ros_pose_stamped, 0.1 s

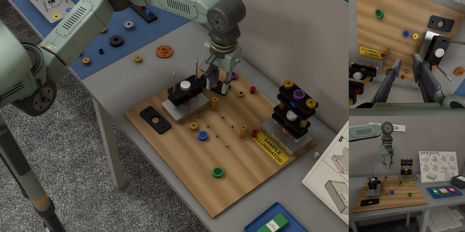R 643 -288 989, 0 0 -100, -18 98 0, 29. Base. Camera 35 -824 1909, 38 46 -80, 76 -65 -1
pose: {position: {x: 0.6430, y: -0.2878, z: 0.9893}, orientation: {x: 0.091, y: -0.996, z: -0.002, w: 0.000}}
gripper: {position: 0.0289}
base: {forward: 0.0000, left: 0.0000, turn_left: 0.000}

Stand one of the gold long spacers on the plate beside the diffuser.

pose: {position: {x: 0.6521, y: -0.3247, z: 0.9503}, orientation: {x: 0.090, y: -0.996, z: 0.000, w: -0.001}}
base: {forward: -0.0002, left: 0.0001, turn_left: 0.000}
